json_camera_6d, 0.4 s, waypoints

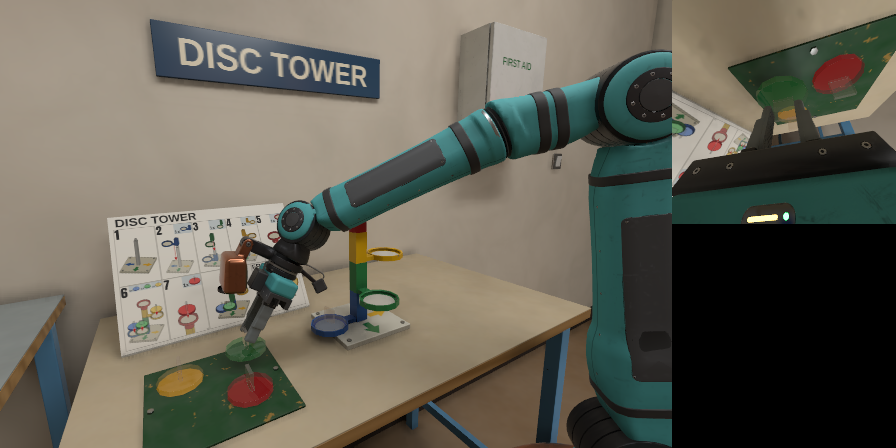R -163 202 606, -45 89 -8, 45 15 -88, 29. Camera 369, -2 -98 -18
{"arm": {"position": [-0.163, 0.202, 0.606], "rotation": [0.766, 0.436, 0.472, 0.454, 0.151, -0.878], "gripper": 0.029}}

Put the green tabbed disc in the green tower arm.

{"arm": {"position": [-0.059, 0.136, 0.596], "rotation": [0.849, 0.525, 0.058, -0.049, 0.187, -0.981], "gripper": 0.016}}
